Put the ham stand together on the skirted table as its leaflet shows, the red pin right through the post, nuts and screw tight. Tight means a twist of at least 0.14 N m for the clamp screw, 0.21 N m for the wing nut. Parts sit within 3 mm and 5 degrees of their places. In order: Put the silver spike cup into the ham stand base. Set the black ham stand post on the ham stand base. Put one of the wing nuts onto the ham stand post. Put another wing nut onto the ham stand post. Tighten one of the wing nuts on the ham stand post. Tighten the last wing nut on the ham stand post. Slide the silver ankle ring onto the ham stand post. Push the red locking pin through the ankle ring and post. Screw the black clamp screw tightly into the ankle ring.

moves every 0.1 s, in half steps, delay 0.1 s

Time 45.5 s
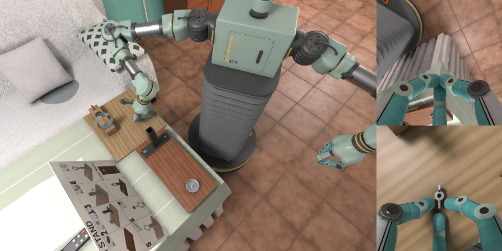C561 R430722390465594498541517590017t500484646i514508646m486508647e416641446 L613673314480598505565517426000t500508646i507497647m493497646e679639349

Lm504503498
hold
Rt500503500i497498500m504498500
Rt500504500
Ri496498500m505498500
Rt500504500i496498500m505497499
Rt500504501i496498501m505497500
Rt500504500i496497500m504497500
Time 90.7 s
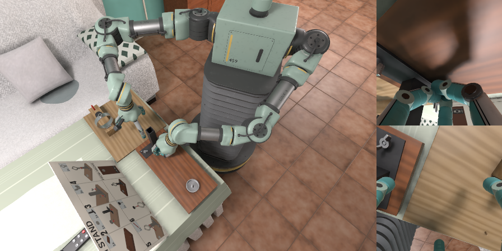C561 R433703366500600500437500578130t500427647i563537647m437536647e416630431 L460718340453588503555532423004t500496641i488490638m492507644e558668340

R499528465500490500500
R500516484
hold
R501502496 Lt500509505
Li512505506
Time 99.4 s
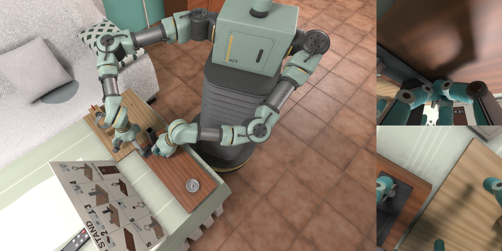C561 R429714350500600499430500572131t500425646i563537647m437536647e419635416 L460718341453588504555533423002t500499640i490491640m491508643e558668341

R490502514t500506501
R492502515
R496502517
R498502516t500505501 Lm505496503
R502502517
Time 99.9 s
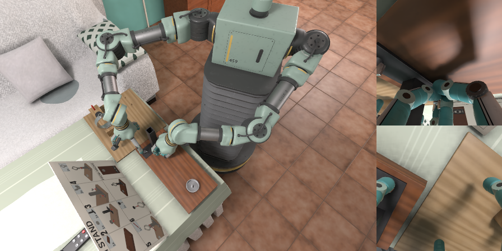C561 R428714352500600499431500572130t500427646i563537647m437536647e418635418 L460718341453588504555533423002t500499640i490491640m491508643e558668340

R504502516
R508502517t500504501 Lt500510505
R509502515t500503501
R512502511t500501501
R515500508
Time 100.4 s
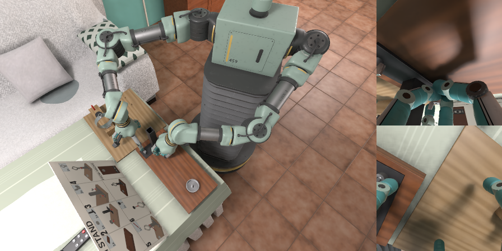C561 R429714355499600499431500572127t500431647i563537647m437536647e418635421 L460718341453588504555533423002t500499640i490491640m491508643e558668340

R515500506t500498500
R516500504
R516500502t500497499
R517500498t500496499 Lm504496503
R516500494
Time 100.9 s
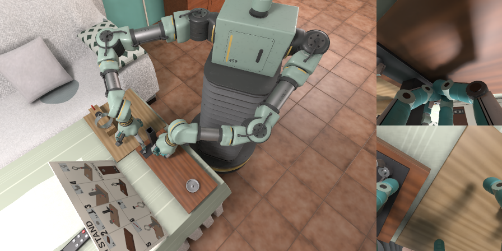C561 R431714357499600499431500572127t500431648i563537647m437536647e417635422 L460718341453588504555533423002t500499640i490491640m491508643e558668340

R517500492t500495499
R513500489t500495498
R512500486t500494498
R510500484
R509500482t500493498
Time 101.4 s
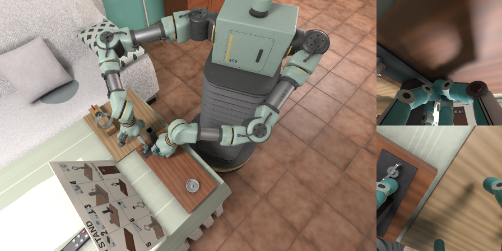C561 R434714356499600500431500572128t500430647i563537647m437536647e418635420 L460718341453588504555533423002t500499640i490491640m491508643e558668340

R505500481t500493498
R501500480t500493499
R499500481t500495499
R497500481
R492500482
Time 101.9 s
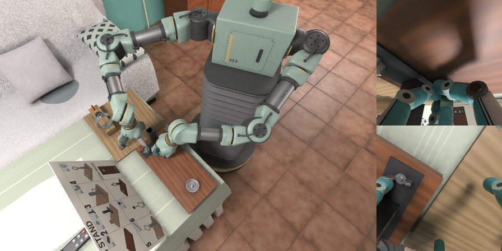C561 R435714353500600500430500572131t500425646i563537647m437536647e419635418 L460718341453588504555533423002t500499640i490491640m491508643e558668340

R490500481t500498500
R490500483t500499500
R487500484
R486500488t500501500
R484500490t500502500
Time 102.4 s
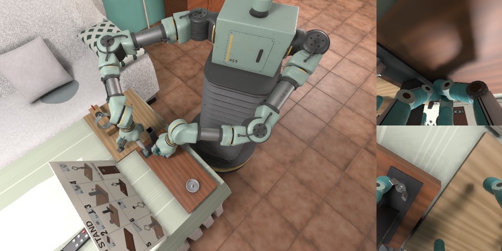C561 R433714350500600500430500572132t500423646i563537647m437536647e419635415 L460718341453588504555533423002t500499640i490491640m491508643e558668340

R483500494t500503501
R483500496t500503501
R484502500t500504501
R483502502
R484502504t500504501
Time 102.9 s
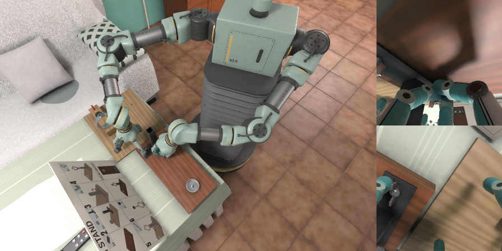C561 R431714349500600499430500572131t500424646i563537647m437536647e419635415 L460718341453588504555533423002t500499640i490491640m491508643e558668340

R486502507t500505501
R487502509
R489502512
R490502514t500505501
R494502517t500506501
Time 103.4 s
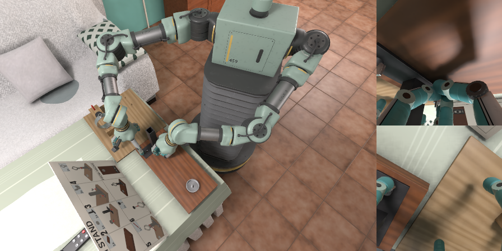C561 R428714351500600499430500572131t500425646i563537647m437536647e419635417 L460718341453588504555533423002t500499640i490491640m491508643e558668340

R498502518
R499502518
R504502517
R506502516
R509502513
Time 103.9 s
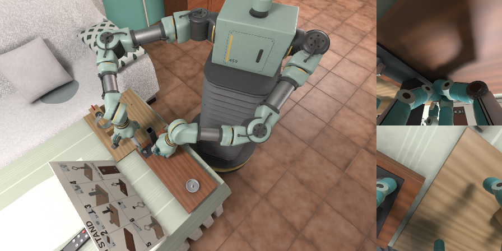C561 R428714354499600499431500572128t500429647i563537647m437536647e418635420 L460718341453588504555533423002t500499640i490491640m491508643e558668340

R510502511
Rt500501501
R505500503t500499500
Rt500498500
Rt500497500
